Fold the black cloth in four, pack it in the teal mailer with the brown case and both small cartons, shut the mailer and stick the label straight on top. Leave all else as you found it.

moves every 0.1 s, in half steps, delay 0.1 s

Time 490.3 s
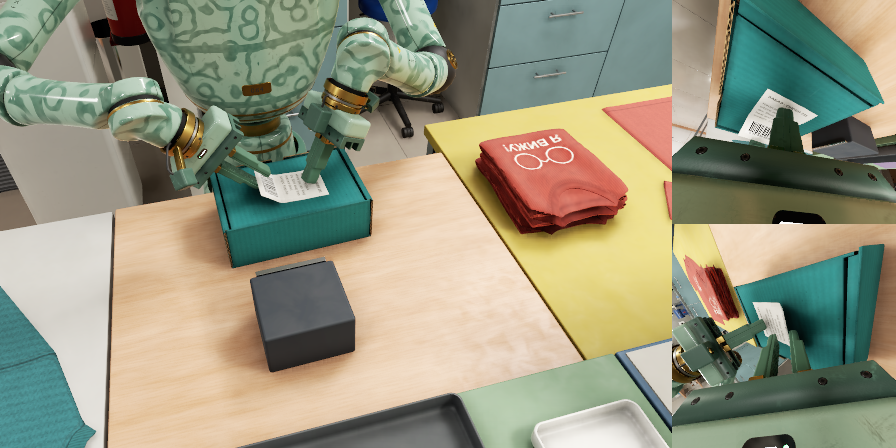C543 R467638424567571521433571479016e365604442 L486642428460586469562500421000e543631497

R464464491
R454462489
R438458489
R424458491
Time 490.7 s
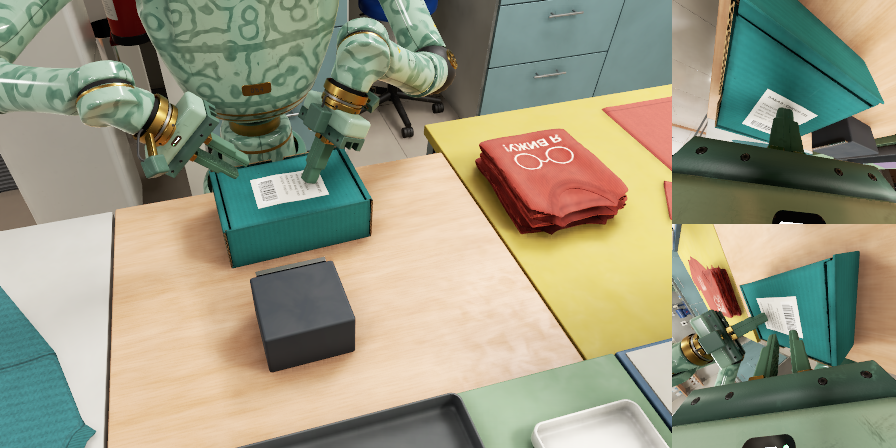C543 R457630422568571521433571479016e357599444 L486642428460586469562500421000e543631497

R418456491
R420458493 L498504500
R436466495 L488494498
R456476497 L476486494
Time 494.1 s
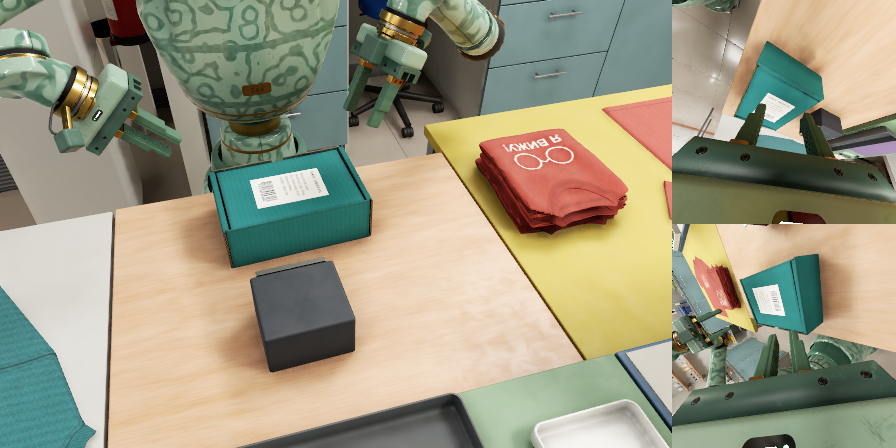C543 R438620420567571521433571479016e344592450 L509621443461586469562499421050e567617507

L506496504502500500500
hold
hold
hold
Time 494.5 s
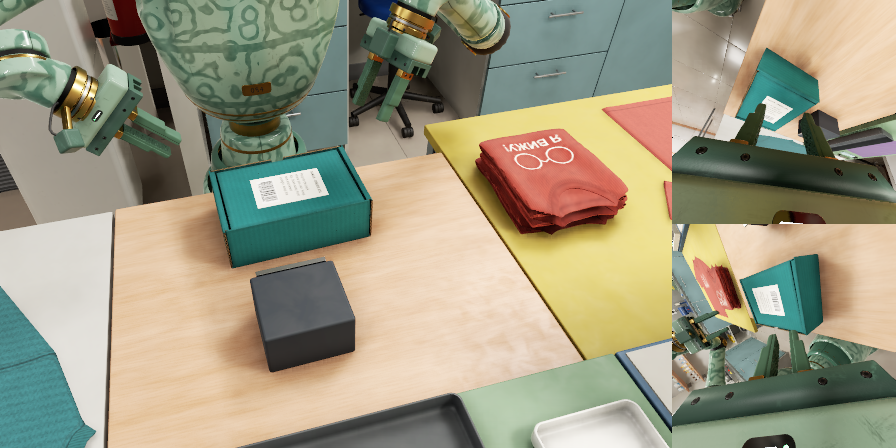C543 R438620420567571521433571479016e344592450 L511621444461587470562500421050e568616507

hold
hold
hold
hold
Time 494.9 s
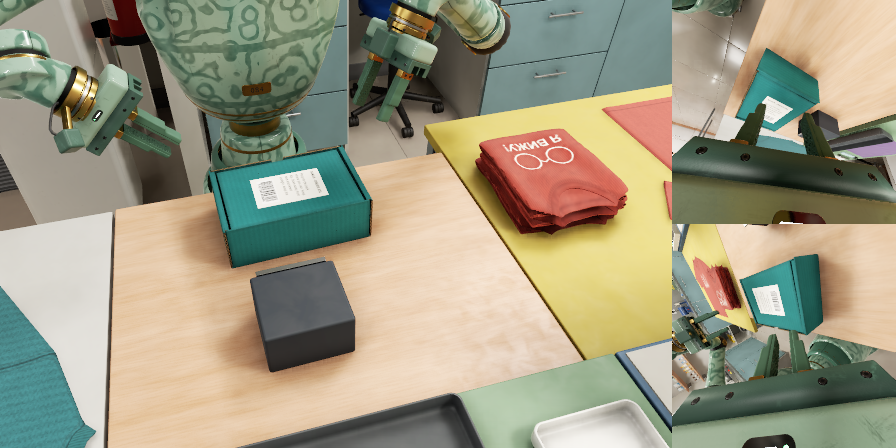C543 R438620420567571521433571479016e344592450 L511621444461587470562500421050e568616507

hold
hold
hold
hold
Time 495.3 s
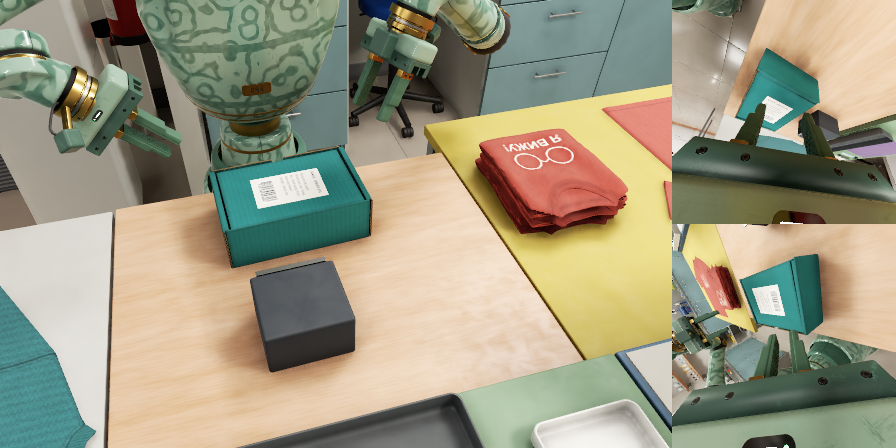C543 R438620420567571521433571479016e344592450 L511621444461587470562500421050e568616507

done
